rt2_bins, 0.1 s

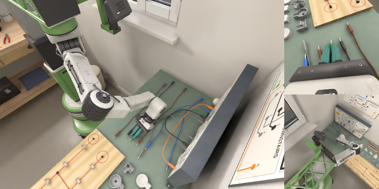R 761 -45 881, -14 -75 -64, -98 18 0, 10. Base. Camera 994 -226 1691, -39 43 -81, 76 65 -2

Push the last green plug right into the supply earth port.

0 127 138 142 128 128 135 255 128 128 128
